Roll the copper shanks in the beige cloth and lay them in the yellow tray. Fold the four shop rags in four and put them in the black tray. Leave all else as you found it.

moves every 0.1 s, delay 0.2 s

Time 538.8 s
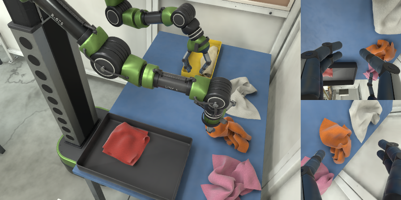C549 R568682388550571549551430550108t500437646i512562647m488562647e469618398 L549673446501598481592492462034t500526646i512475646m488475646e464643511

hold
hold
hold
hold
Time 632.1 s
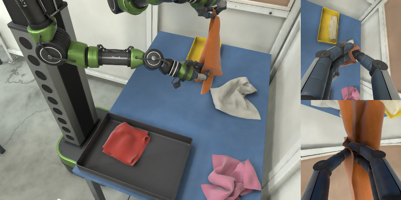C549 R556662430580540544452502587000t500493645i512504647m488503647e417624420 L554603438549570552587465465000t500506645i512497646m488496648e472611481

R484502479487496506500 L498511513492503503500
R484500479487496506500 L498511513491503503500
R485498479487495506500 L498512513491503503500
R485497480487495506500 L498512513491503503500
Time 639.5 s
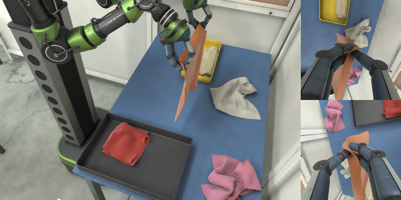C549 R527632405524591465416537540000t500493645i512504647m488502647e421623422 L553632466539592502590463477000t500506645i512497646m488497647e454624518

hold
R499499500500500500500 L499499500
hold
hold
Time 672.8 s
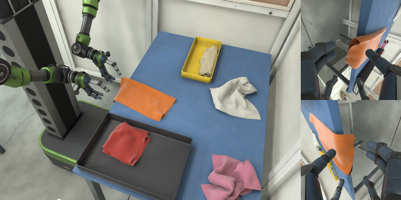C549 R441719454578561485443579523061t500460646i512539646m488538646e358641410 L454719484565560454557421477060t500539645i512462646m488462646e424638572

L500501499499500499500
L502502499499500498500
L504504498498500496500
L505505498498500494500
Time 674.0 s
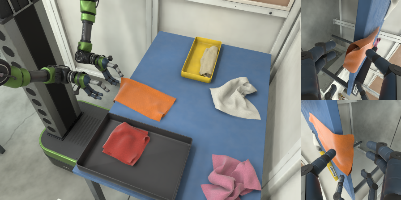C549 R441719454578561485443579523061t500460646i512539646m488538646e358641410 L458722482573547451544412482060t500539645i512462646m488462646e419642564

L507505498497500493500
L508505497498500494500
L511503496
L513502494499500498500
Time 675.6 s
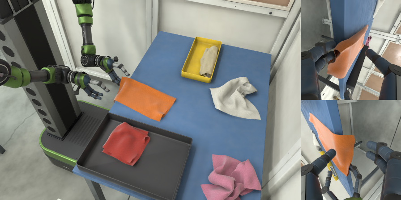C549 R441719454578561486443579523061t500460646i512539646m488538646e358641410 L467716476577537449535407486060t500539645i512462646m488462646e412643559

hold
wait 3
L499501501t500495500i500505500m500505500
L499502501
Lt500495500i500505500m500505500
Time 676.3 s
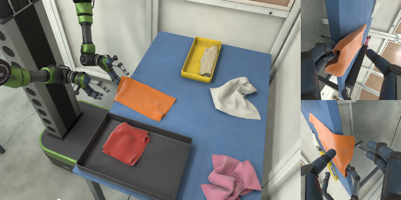C549 R441719454578561486443579523061t500460646i512539646m488538646e358641410 L467714476578537449534407486060t500539645i512462646m488462646e412643561

L499502500t500495500i500505500m500505500
L499502500t500495500i500505500m500505500
L499503500t500495500i500505500m500505500
L499502501t500495500i500505500m500505500
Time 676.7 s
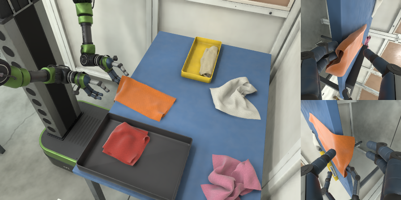C549 R441719454578561486443579523061t500460646i512539646m488538646e358641410 L467715476578537449534407486049t500534645i512467647m488467646e412643560

L498502501t500495500i500505500m500505500
L498502501t500495500i500505500m500505500
L498503500t500495500i500505500m500505500
Lt500496500i500505500m500505500
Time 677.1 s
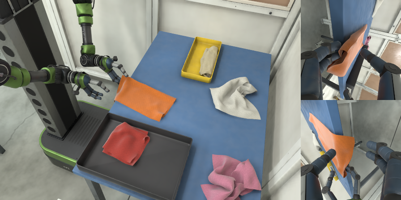C549 R441719454578561486443579523061t500460646i512539646m488538646e358641410 L466716477578537449534407486037t500527645i512473647m488473646e412643560

L499502500t500496500i500505500m500505500
L499502501t500496500i500505500m500505500
L499502501t500496500i500505500m500505500
L499502501t500496500i500505500m500505500
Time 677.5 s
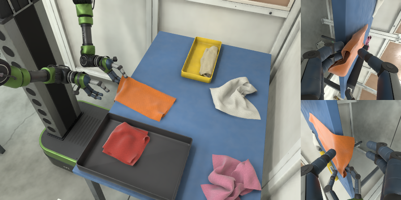C549 R441719454578561486443579523061t500460646i512539646m488538646e358641410 L466716476578537449534407486026t500522645i512479647m488478646e412643559

L499503501t500496500i500505500m500505500
L498503501t500496500i500505500m500505500
L498503501t500496500i500505500m500505500
Lt500496500i500505500m500505500
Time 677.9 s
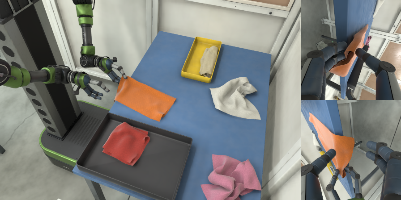C549 R441719454578561486443579523061t500460646i512539646m488538646e358641410 L466717477578537449534407486016t500517645i512485647m488484647e413643558

L499502501t500496500i500505500m500505500
L499502501t500496500i500505500m500505500
L499503501t500496500i500505500m500505500
Lt500495500i500506500m500505500
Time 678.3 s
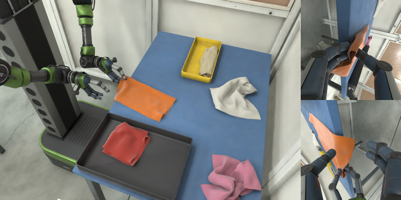C549 R441719454578561486443579523061t500460646i512539646m488538646e358641410 L465718477578537449534407486005t500512645i512490647m488490647e413644558

L499501500t500495500i500507499m500505500
Lt500494500i500508499m500506500
Lt500494498i500507497m500505498
Lt500485492i500515493m500512494
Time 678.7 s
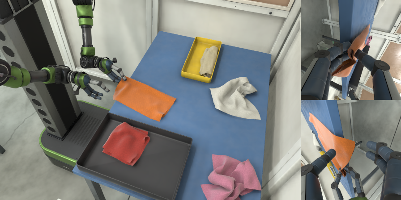C549 R441719454578561486443579523061t500460646i512539646m488538646e358641410 L465719477578537449534407486000t500510646i512493648m488493648e413644557

Lt500476487i500521489m500519490
Lt500474485i500523488m500521489
Lt500475486m500520490
hold
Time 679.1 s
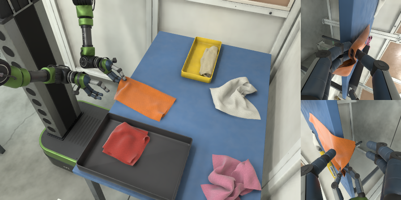C549 R441719454578561486443579523061t500460646i512539646m488538646e358641410 L465719477578537449534407486000t500509646i512494648m488495647e413644557

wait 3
L498498501
L496496502500500499500
L493493503499500498500
L491491504
L489490504499500497500
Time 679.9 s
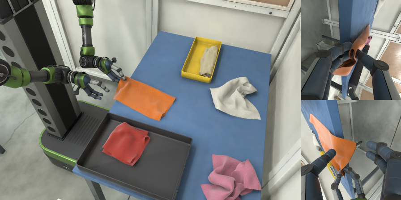C549 R441719454578561486443579523061t500460646i512539646m488538646e358641410 L464718477578536449534407486000t500509646i512494648m488495647e413644557

L489490505499500497500
L489490504499500497500
L489490504499500497500
L491491504
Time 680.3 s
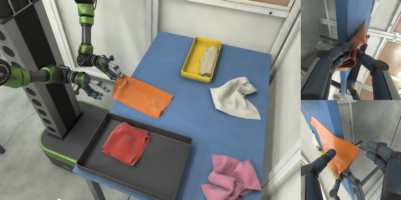C549 R441719454578561486443579523061t500460646i512539646m488538646e358641410 L461715479579533448531406487000t500508646i512495648m488495647e416643560

L492493503499500498500
L495496503
hold
hold
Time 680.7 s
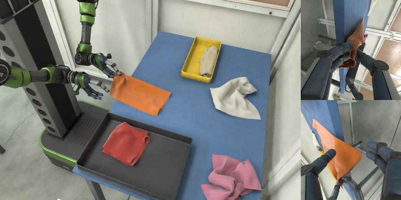C549 R441719454578561486443579523061t500460646i512539646m488538646e358641410 L458712480580531448529405488000t500508646i512495648m488495647e418643561

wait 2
R500501501500500499500
R500502501499500497500
R501504502498499496500
R501505502498499494500
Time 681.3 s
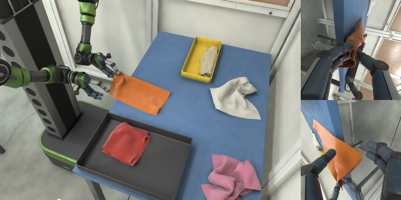C549 R441720454578560486443579523061t500460646i512539646m488538646e358641410 L458712480580531448529405488000t500508646i512495648m488495647e419643561

R502506503498499493500
R502506503498499493500
R502506503498499493500
R502506503498499493500
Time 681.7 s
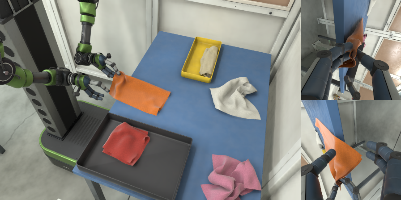C549 R442721455582555485449583521061t500460646i512539646m488538646e361642413 L458712480580531448529405488000t500508646i512495648m488495647e419643561

R502506502497500493500
R503506503497500493500
R503507502497500493500
R503506503498499493500
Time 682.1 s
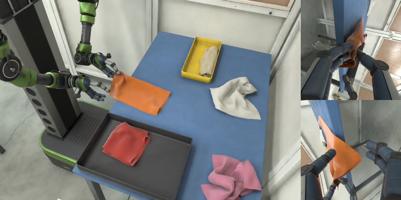C549 R442723455587548484455588518061t500460646i512539646m488538646e364644419 L458712480580531448529405488000t500508646i512495648m488495647e419643561

R502506503498499493500
R502506503498499493500
R502507502498499493500
R503506502498499493500
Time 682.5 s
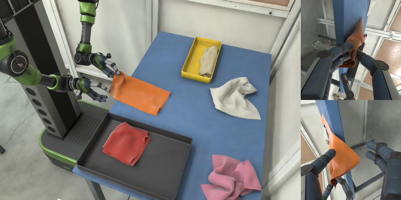C549 R444725456590540484462591515061t500460646i512539646m488538646e367645427 L458712480580531448529405488000t500508646i512495648m488495647e419643561

R505505502498500494500
R508503501498500495500
R512501500
R514500499
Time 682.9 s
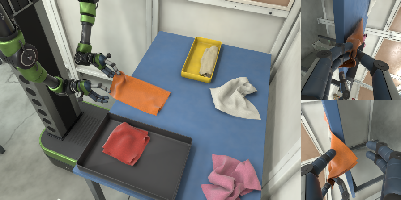C549 R445727457593532484469594513061t500460646i512539646m488538646e373646438 L458712480580531448529405488000t500508646i512495648m488495647e419643561

R515498498
R515495498
R512491498
R508487498
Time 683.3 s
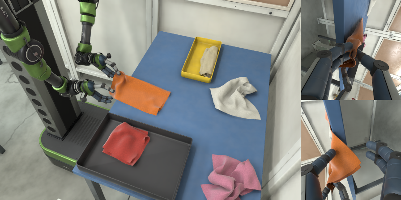C549 R450727457594531484471595512061t500460646i512539646m488538646e377645444 L458712480580531448529405488000t500508646i512495648m488495647e419643561

R504483499500500499500
R500480500
R498479500
R497479500
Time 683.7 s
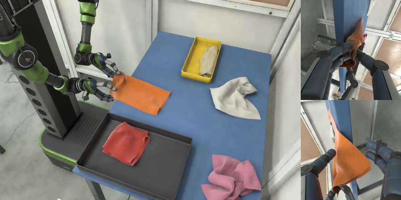C549 R453723456594531483471595512061t500460646i512539646m488538646e373646437 L458712480580531448529405488000t500508646i512495648m488495647e419643561

R495479499
R494480498
R492481498
R492482497
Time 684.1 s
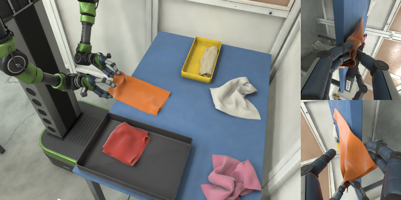C549 R452716456594531483471595512061t500460646i512539646m488538646e366645429 L458712480580531448529405488000t500508646i512495648m488495647e419643561

R492484498
R494487498
R496492499
hold
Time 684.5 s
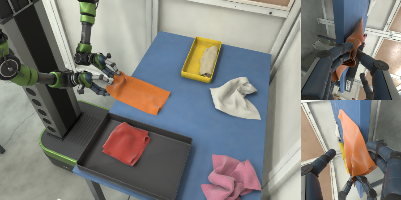C549 R449710455594530483471595512061t500460646i512539646m488538646e362644422 L458712480580531448529405488000t500508646i512495648m488495647e419643561

hold
R499499500
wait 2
R500501501
R500502501499501500500
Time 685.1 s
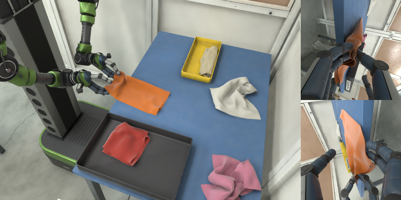C549 R449709455594530483472595512061t500460646i512539646m488538646e361643419 L458712480580531448529405488000t500508646i512495648m488495647e419643561

R500503503499503501500
R501503503498504501500
R501503505499504501500
R502503506499504500500
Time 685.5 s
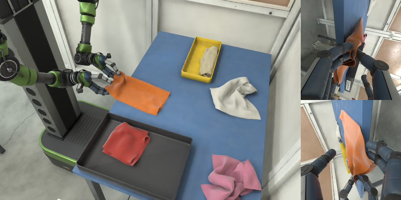C549 R449710455593530482471595512061t500460646i512539646m488538646e362644420 L458712480580531448529405488000t500508646i512495648m488495647e419643561

R503502508
R504501510
R504498511
R503497510
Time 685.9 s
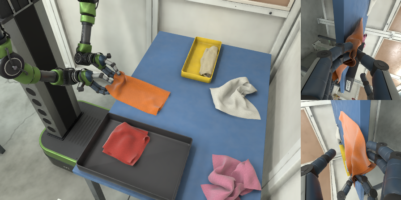C549 R450711457593530478472595512061t500460646i512539646m488538646e364644424 L458712480580531448529405488000t500508646i512495648m488495647e419643561

R503495508
R502494505
hold
hold
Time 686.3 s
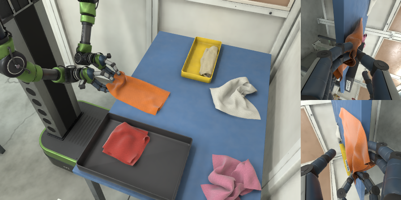C549 R451710461593530477472595512061t500460646i512539646m488538646e366645426 L458712480580531448529405488000t500508646i512495648m488495647e419643561

hold
hold
R500502498500500501500t500496500i500504500m500504500
R501505496500499501500t500488500i500511500m500512500
R503509493501498502500i500511500
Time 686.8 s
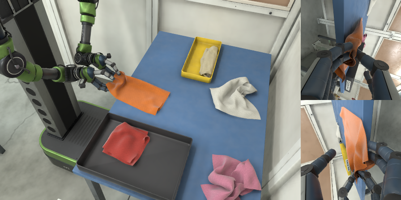C549 R451709461592531477472595512061t500460646i512539646m488538646e366645425 L458712480580531448529405488000t500508646i512495648m488495647e419643561

R504513492502498502500
R505515492502498502500
R505517494
R506518498
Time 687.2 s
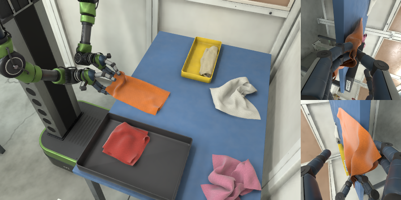C549 R452712459592533479469594513083t500449646i512549647m488550647e365645425 L458712480580531448529405488000t500508646i512495648m488495647e419643561

R506519500
R506519502
R506519502
R505516502
